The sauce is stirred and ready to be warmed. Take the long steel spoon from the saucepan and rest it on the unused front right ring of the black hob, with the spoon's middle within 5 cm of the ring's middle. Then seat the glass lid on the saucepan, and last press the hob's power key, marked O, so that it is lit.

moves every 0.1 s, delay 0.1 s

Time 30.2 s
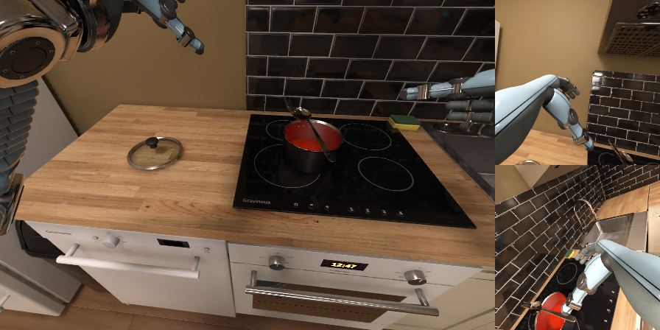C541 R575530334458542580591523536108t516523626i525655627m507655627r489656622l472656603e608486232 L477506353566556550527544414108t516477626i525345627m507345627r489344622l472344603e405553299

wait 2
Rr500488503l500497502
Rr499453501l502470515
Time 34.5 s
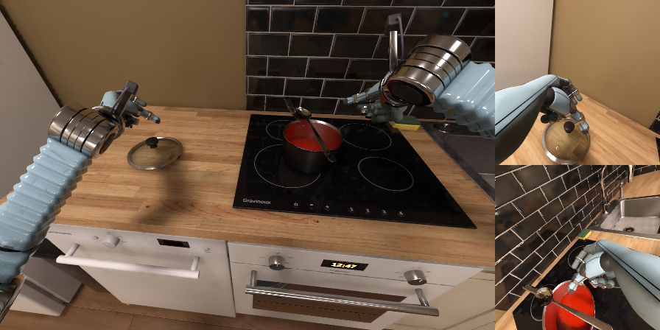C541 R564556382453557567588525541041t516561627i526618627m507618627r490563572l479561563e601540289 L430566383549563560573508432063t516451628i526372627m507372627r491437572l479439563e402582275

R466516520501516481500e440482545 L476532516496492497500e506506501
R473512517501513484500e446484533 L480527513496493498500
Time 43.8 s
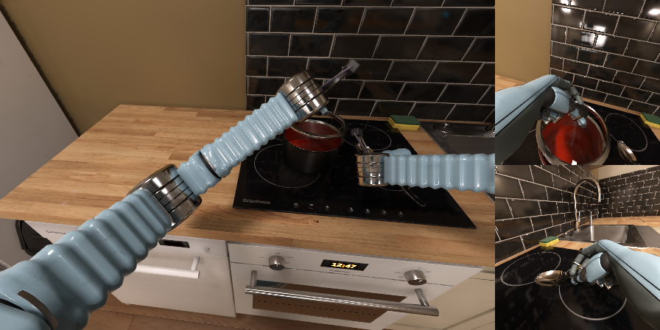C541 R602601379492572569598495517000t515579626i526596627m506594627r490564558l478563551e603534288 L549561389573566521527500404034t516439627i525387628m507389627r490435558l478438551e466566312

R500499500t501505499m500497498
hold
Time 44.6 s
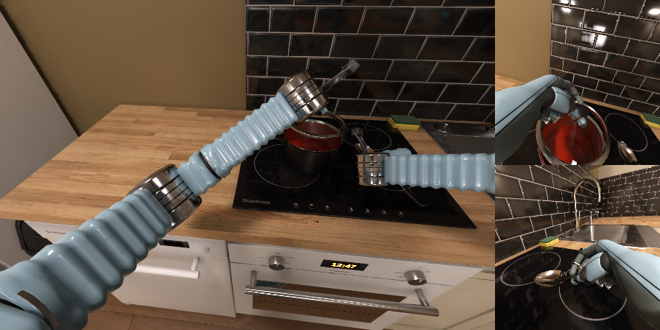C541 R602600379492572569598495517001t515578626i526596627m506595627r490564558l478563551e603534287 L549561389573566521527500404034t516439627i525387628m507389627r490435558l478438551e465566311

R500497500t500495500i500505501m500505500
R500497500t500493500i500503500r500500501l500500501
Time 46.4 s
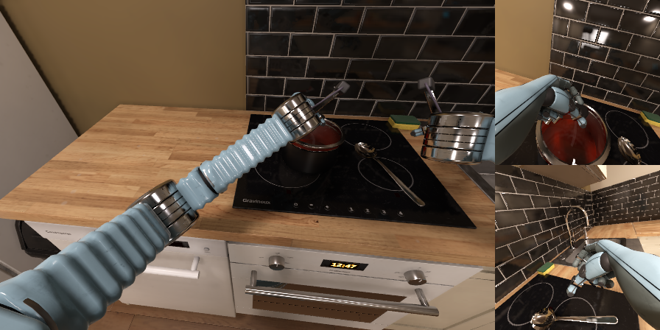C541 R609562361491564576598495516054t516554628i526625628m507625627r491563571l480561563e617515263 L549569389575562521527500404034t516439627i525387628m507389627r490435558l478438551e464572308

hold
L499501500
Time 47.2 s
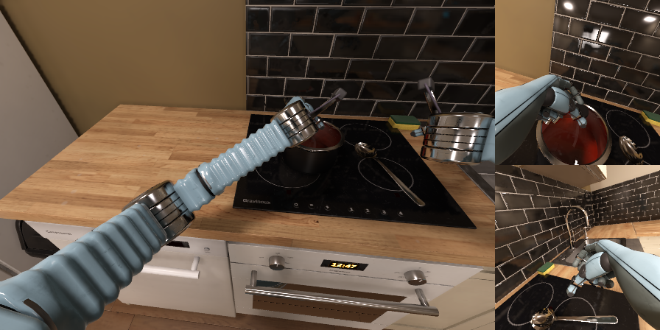C541 R609562361491564576599495516054t516554628i526625628m507625627r491563571l480561563e617515263 L548571389576562522527501404034t516439627i525387628m507389627r490435558l478438551e462573309

R500500500 L500502500
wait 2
L500499500
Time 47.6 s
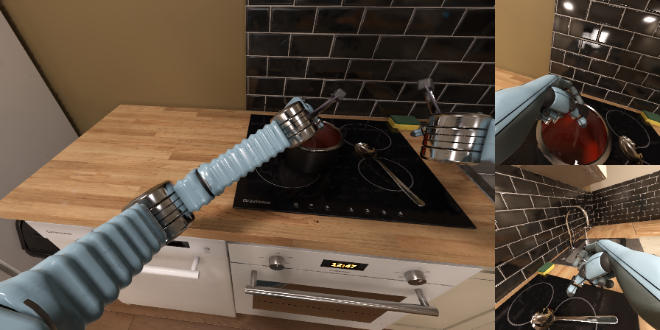C541 R609563361491564576599495516054t516554628i526625628m507625627r491563571l480561563e617515263 L548572389576561522527501404034t516438628i526387628m507389627r490435558l478438551e462573309

hold
hold
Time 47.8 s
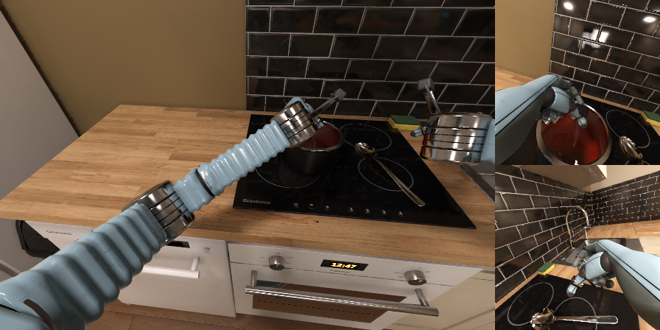C541 R609563361491564576599495516054t516554628i526625628m507625627r491563571l480561563e617515263 L548571389576562522527501404034t516439628i526387628m507389627r490435558l478438551e462573309

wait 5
Li500505499l499500500
L500500500t500497500i500502500m500502500r501500500
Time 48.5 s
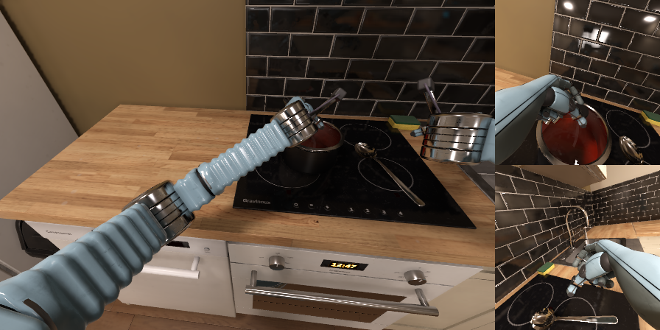C541 R609563361491564576599495516054t516554628i526625628m507625627r491563571l480561563e617515263 L548571389576562522527501404034t516439628i526387628m507389628r490435558l477438551e462572309

L500502500t500501500i500499500m500499500
Lt500502500i500497500m500498500
Lt500504500i500496500m500496500
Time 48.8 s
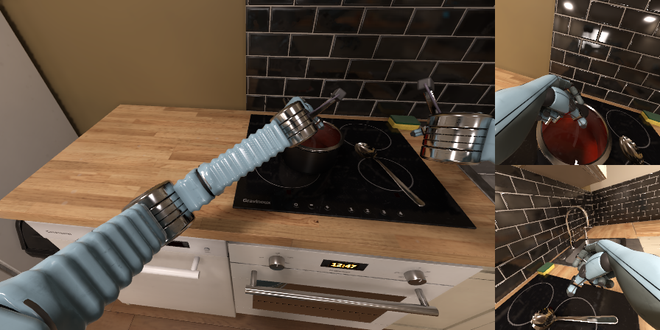C541 R609562361491564576599495516054t516554628i526625628m507625627r491563571l480561563e617515263 L548572389576562522527501404037t516440628i526386628m507388628r491435558l477438551e462573309

L500502500t500511501i499488500m500485500r500501502l500500502
Lt500511501i499488500m500483500r500500505l502503505
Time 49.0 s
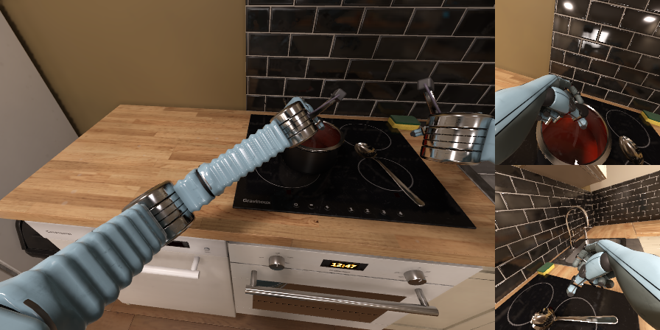C541 R609563361491564576599495516054t516554628i526625628m507625627r491563571l480561563e617515263 L548572389576562522527501404041t516442628i526384628m507387627r491435558l477438551e462573309

Lt500505500i500493499m500485499r500501505l502503506
Lt500499499m500498499r500501509l501500505
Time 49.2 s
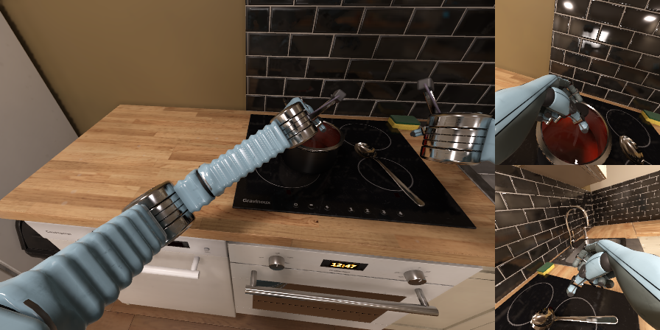C541 R609563361491565576599495516054t516554628i526625628m507625627r491563571l480561563e617515263 L548572389576562522527501404060t516450628i525374628m507373628r491436561l478440554e462573308

L500499499i500501500m500503500r500500505l501499504
Lt500498500r499499505
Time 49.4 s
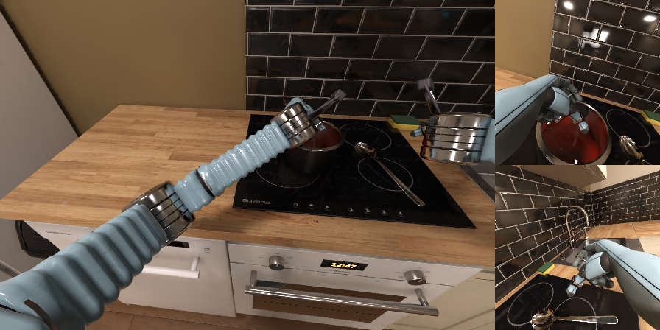C541 R609563361491564576599495516054t516554628i526625628m507625627r491563571l480561563e617515263 L548572389576562522527501404058t516448628i526374627m507373627r491437567l478439558e462573308

Lr499500503l501500502
L499499500r499501504l501500502
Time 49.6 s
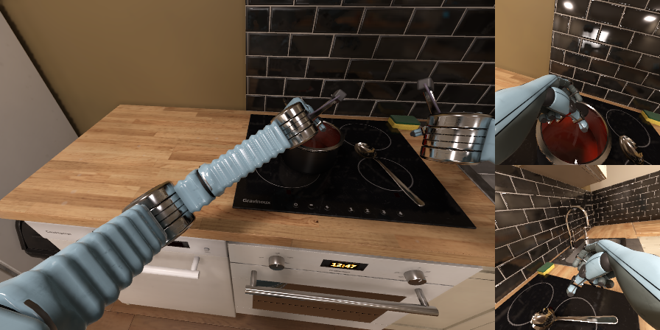C541 R609563361491564576599495516054t516554628i526625628m507625627r491563571l480561563e617515263 L549572389576562522527501404057t516447628i525375628m507374627r491436569l479439560e462573308

L499496500r500500502l501500502
L499492500r500500502l501500502
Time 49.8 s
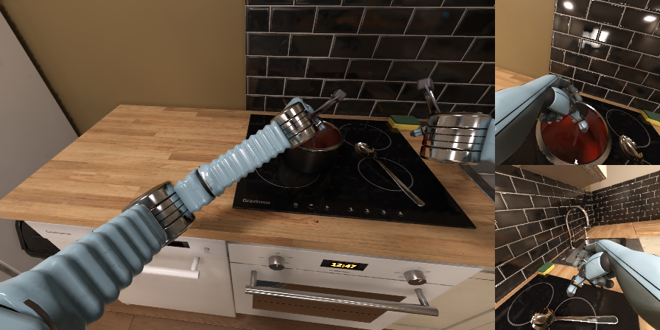C541 R609563361491564576599495516054t516554628i526625628m507625627r491563571l480561563e617515263 L548572389576562522527501404057t516447628i525375628m507374627r490437571l479439561e462573308

L499485496
L497477491498501501500
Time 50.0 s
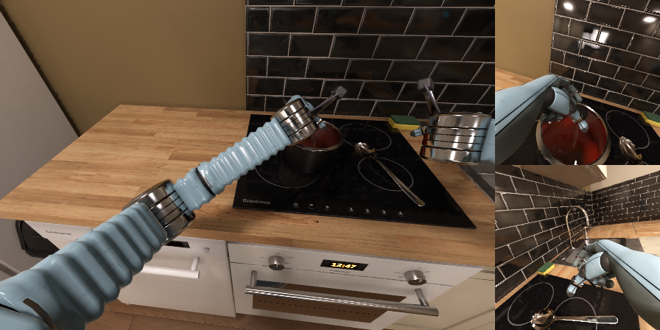C541 R609563361491564576599495516054t516554628i526625628m507625627r491563571l480561563e617515263 L548570389576562522527501404057t516447628i525375628m507374627r491437571l479440562e462572309

L493476480496503501500
L488480468494505501500e485495504
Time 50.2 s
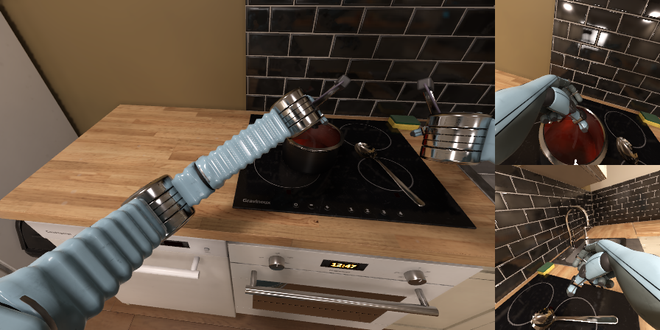C541 R609563361491564576599495516054t516554628i526625628m507625627r491563571l480561563e617515263 L547563385576563519525498403057t516447628i525375628m507374627r491437572l479440562e461570310

L486485464493506502500
L488488467494506502500
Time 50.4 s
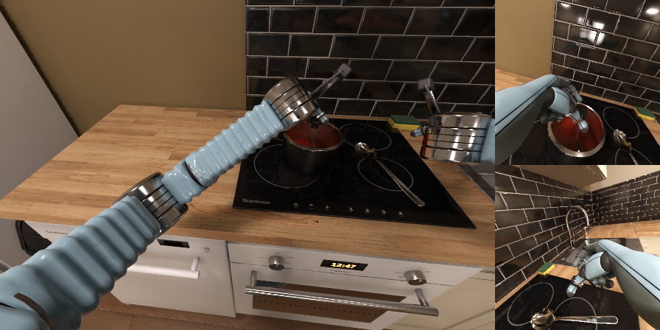C541 R609563361491564576599495516054t516554628i526625628m507625627r491563571l480561563e617515263 L545560378576564514522495403057t516447628i525375628m507374627r491437572l479440562e459570311

L491492475495505502500
L494495484496503501500
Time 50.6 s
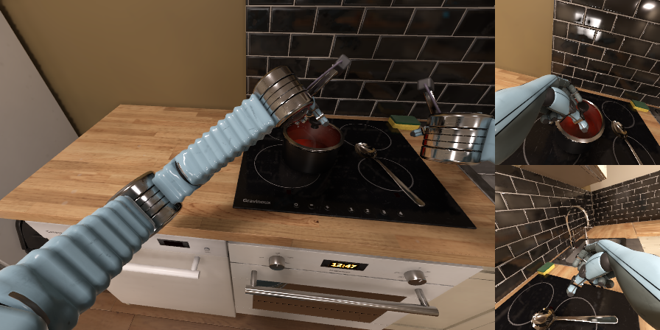C541 R609563361491564576598495516054t516554628i526625628m507625627r491563571l480561563e617515263 L542558372575565508519491402057t516447628i525375628m507374627r491437572l479440562e456569311

L497498491
L499500496
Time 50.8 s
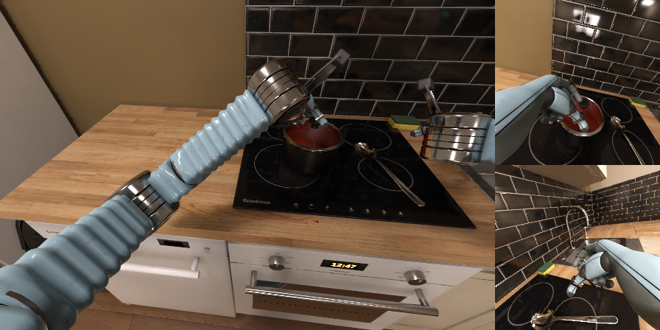C541 R609563361491564576599495516054t516554628i526625628m507625627r491563571l480561563e617515263 L541557368575566506517489402057t516447628i525375628m507374627r491437572l479440562e455569311

hold
hold
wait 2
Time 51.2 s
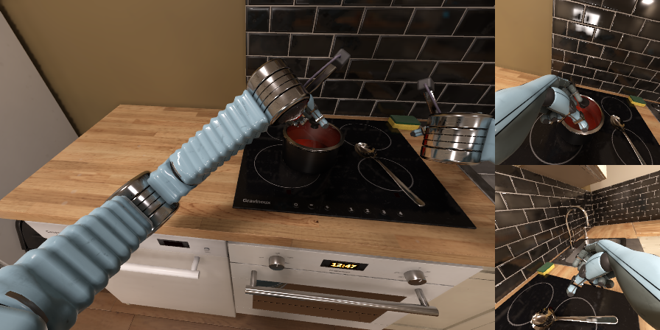C541 R609563361491564576599495516054t516554628i526625628m507625627r491563571l480561563e617515263 L541557368575566505517489402057t516447628i525375628m507374627r491437572l479440562e455569311

Lt506497500i501494500m500499501
Lt534478495i501476500m500482504r500502509l501500502
Lt554456477i503446486m500454502r498480544l500496521
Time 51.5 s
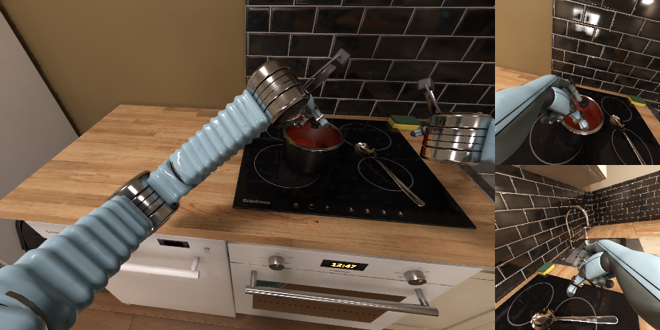C541 R609563361491564576599495516054t516554628i526625628m507625627r491563571l480561563e617515263 L541557368575566505517489402058t528442628i526366628m507370629r491438574l479440563e455569311

Lt548439454i502439472m499425478r492419557l490457549
Lt513437441i501455469m498432464r491367514l474403529
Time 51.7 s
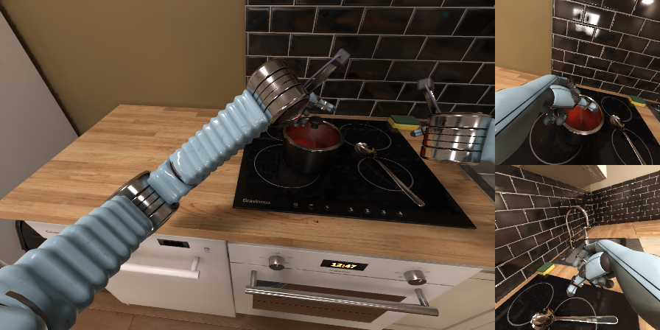C541 R609563361491564576599495516054t516554628i526625628m507625627r491563571l480561563e617515263 L541557368575566505517489402066t572406607i528322616m507325628r488414620l480433590e455569311

Lt489455455i500480480m498459466r492381470l475394490
Lt484478479i501490487m499489487r498446469l485438476
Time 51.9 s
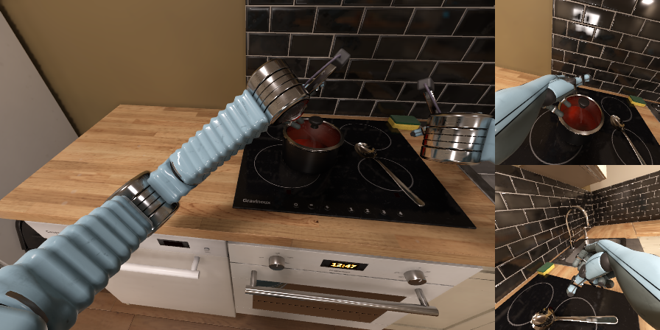C541 R609563361491564576599495516054t516554628i526625628m507625627r491563571l480561563e617515263 L541557368575566505517489402061t575375574i528304600m505291604r482330624l462370612e455569311

Lt491494496m499502501r500488487l499485487
Lt496502508i502505507m500537532r501513513l501500500
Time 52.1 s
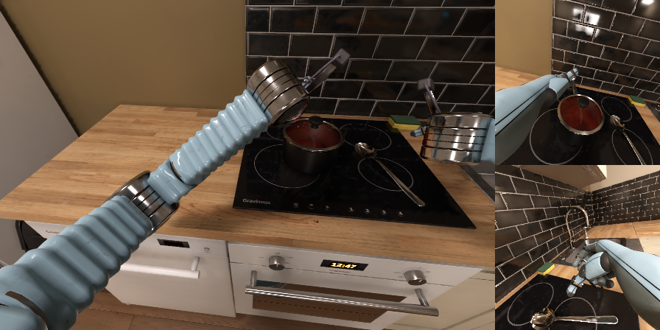C541 R609563361491564576599495516054t516554628i526625628m507625627r491563571l480561563e617515263 L541557368575566505517489402053t563362563i529299593m505286598r481302599l455332588e455569311

Lt491508515i503520524m500608534r504567534l505530521
Lt483513519i503527529m501640483r508625507l517584516
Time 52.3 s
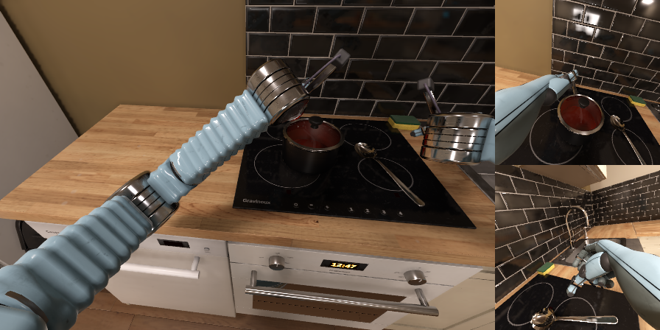C541 R609563361491564576599495516054t516554628i526625628m507625627r491563571l480561563e617515263 L541557368575566505517489402029t559365571i531306603m505332632r482323618l457340595e455569311

Lt477513514i502521520m501605440r508619452l522603477
Lt483511508m501542440r505567435l513573447
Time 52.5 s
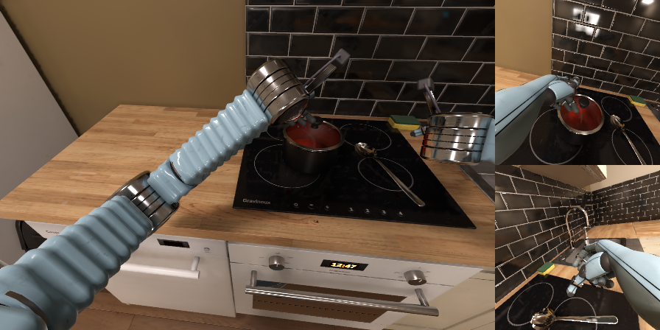C541 R609563361491564576599495516054t516554628i526625628m507625627r491563571l480561563e617515263 L541557368575566505517489402000t549372580i532321618m505420614r488405625l471395612e455569311

Lt491505501i499509507r501516459l507524456
Lt497504502m500501496l503502481
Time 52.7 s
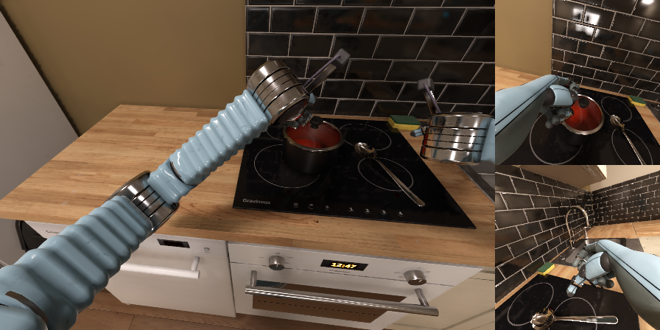C541 R609563361491564576599495516054t516554628i526625628m507625627r491563571l480561563e617515263 L541557368575566505517489402000t537378585i532327623m506437573r491441572l477442567e455569311

Lt498502502m500500497r500500497l501500497
L499500497499501500500t499502501i500502501r500500497l501500498
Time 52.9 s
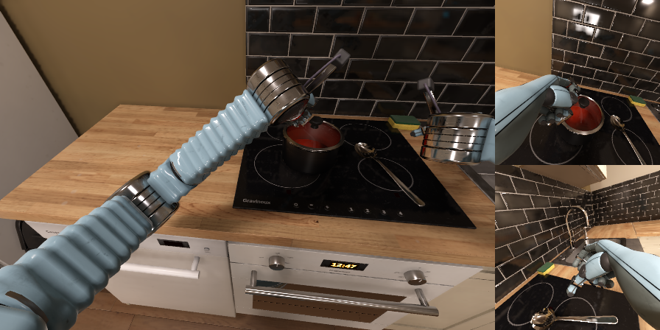C541 R609563361491564576599495516054t516554628i526625628m507625627r491563571l480561563e617515263 L541557368575566505517489402000t535380586i531332627m506438571r490442567l478443559e455569311

L497500494498502501500r500500497l501500498
L494501487497503501500r500500497
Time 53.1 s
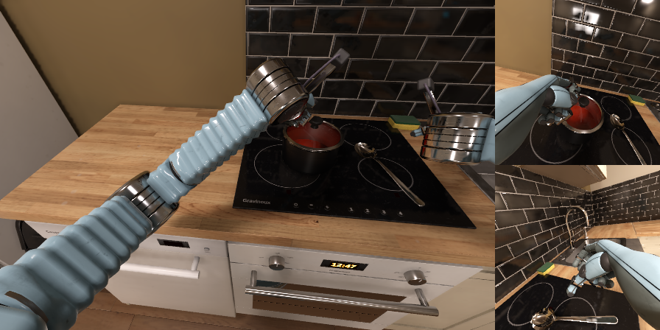C541 R609563361491564576599495516054t516554628i526625628m507625627r491563571l480561563e617515263 L541557367575566504516488402000t535381586i531333627m506438569r491442566l478442558e455569311

L492501479495504501500
L490502471492506502500r500499498
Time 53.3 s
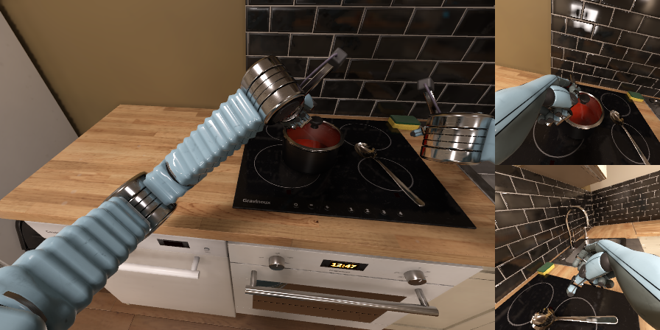C541 R609563361491564576599495516054t516554628i526625628m507625627r491563571l480561563e617515263 L539558362574567499513484402000t535381585i532333627m506438569r491442564l479442557e453570310

L487503464490508503500e489501499
L485505460489509503500e488502499
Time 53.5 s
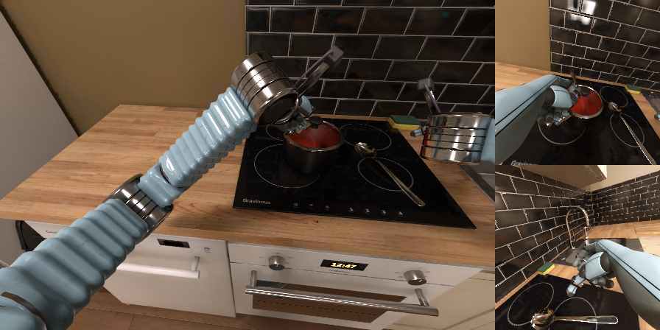C541 R609563361491564576599495516054t516554628i526625628m507625627r491563571l480561563e617515263 L537558356573568492509479403000t535381585i532333627m506438569r491442564l479442557e453571310

L484506457488510503500e483498500
L484511457488510503500e473491502
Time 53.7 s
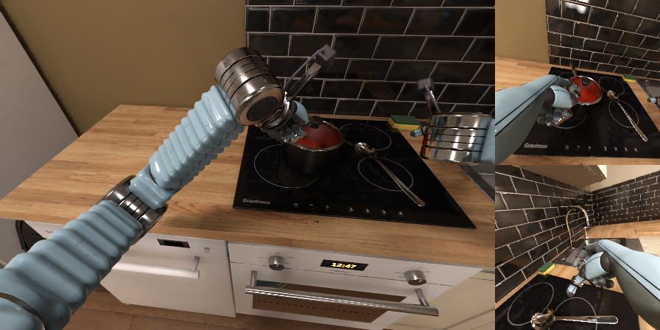C541 R609563361491565576598495516054t516554628i526625628m507625627r491563571l480561563e617515263 L533560344571568479502469405000t535381585i532333627m506438569r491442563l479442557e448571310

L485517459488509503500e465487501
L487526466489508503500e469496496
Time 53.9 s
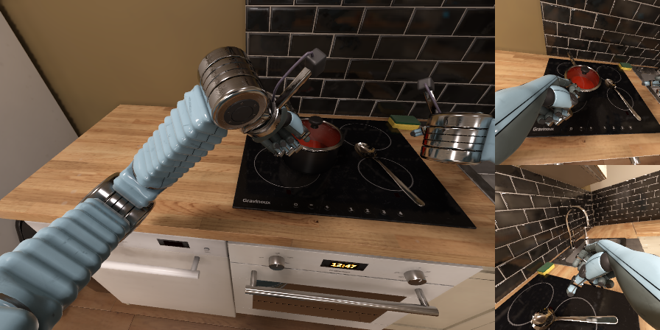C541 R609562361491564576598495516054t516554628i526625628m507625627r491563571l480561563e617515263 L530564335568567469496461408000t535381586i532333627m506438569r491442563l479442557e440568310

L490533473491507502500e477511489
L493539481494505502500
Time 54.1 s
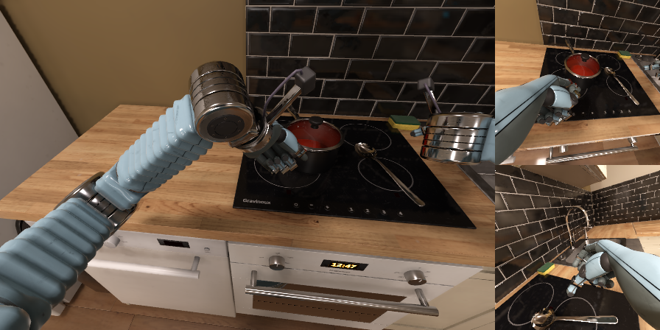C541 R609562361491565576598495516054t516554628i526625628m507625627r491563571l480561563e617515263 L527571328565566462492455411000t535381585i532333627m506438569r491442563l479442557e435570308

L496542488496504501500
L497539492497503501500
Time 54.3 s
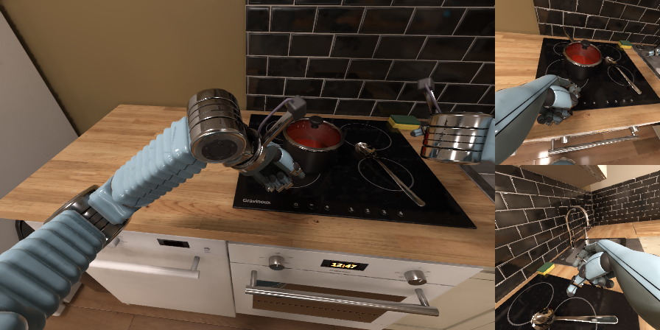C541 R609562361491564576599495516054t516554628i526625628m507625627r491563571l480561563e617515263 L526580325563565458490453412000t535381585i532333627m506438569r491442563l479442557e432576303

L498532495
L499525497499500500500
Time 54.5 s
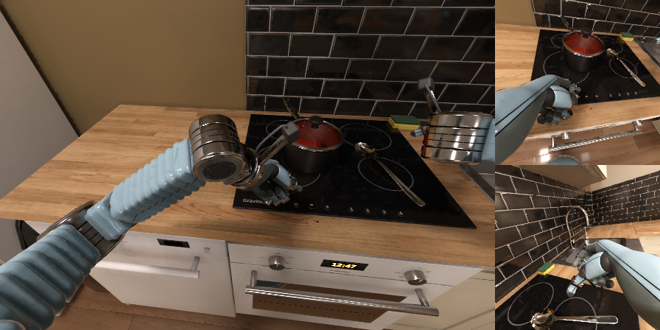C541 R609562361491564576599495516054t516554628i526625628m507625627r491563571l480561563e617515263 L526587324562565456489451413000t535381585i532333627m506438569r491442563l479442557e430580300

L499521499499500500500
L499516499
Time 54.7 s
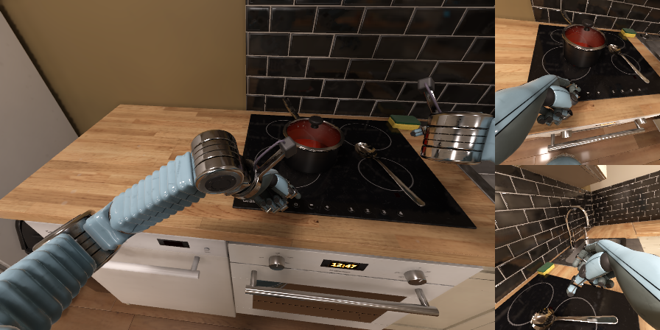C541 R609562361491564576599495516054t516554628i526625628m507625627r491563571l480561563e617515263 L526591324562564456489451414000t535381586i532333627m506438569r491442563l479442557e429581298

L500512499
L500509500
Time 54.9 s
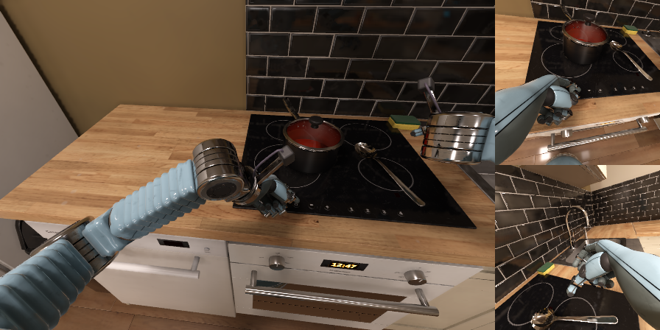C541 R609562361491564576599495516054t516554628i526625628m507625627r491563571l480561563e617515263 L526594324562564455489451414000t535381585i532333627m506438569r491442563l479442557e428583296

L500508500
L499506500
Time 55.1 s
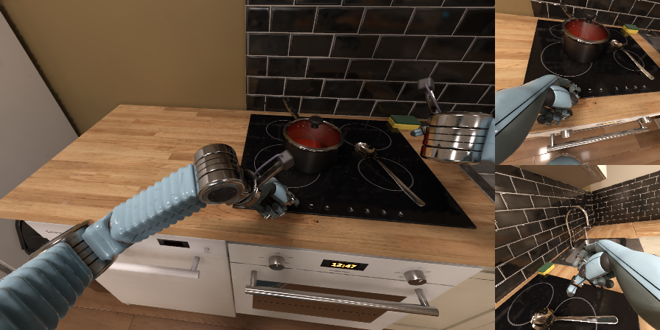C541 R609562361491564576599495516054t516554628i526625628m507625627r491563571l480561563e617515263 L526596324563564456489451413000t535381585i533334627m506438569r491442563l479442557e428584295

hold
L500504499
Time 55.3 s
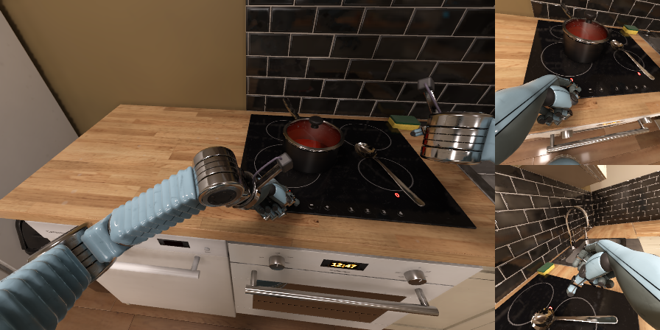C541 R609562361491564576599495516054t516554628i526625628m507625627r491563571l480561563e618515264 L526597324563564456489452413000t535381585i533334628m506438569r491442563l479442557e427585295

hold
Li497498499
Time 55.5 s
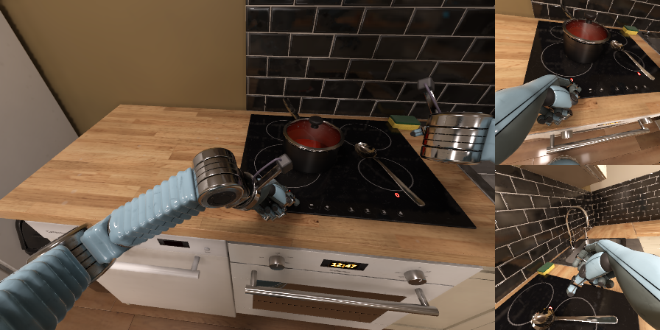C541 R609562361491564576599495516054t516554628i526625628m507625627r491563571l480561563e618515264 L526597324563565457489452413000t535381585i534334628m506438569r491442563l479442557e427585295

L500500500
L500494500
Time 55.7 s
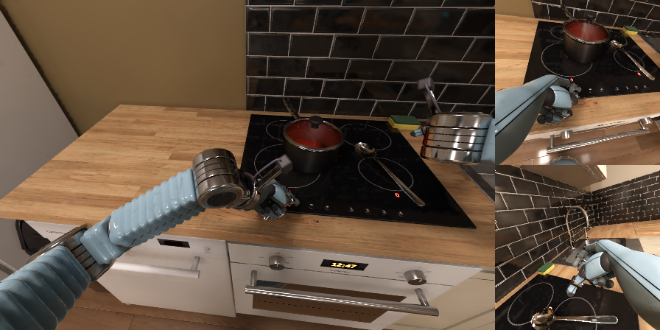C541 R609562361491564576599495516054t516554628i526625628m507625627r491563571l480561563e618515264 L526597324563565457489452413000t535381585i533334627m506438569r491442563l479442557e427585294

L500484501i497498499
L499472502
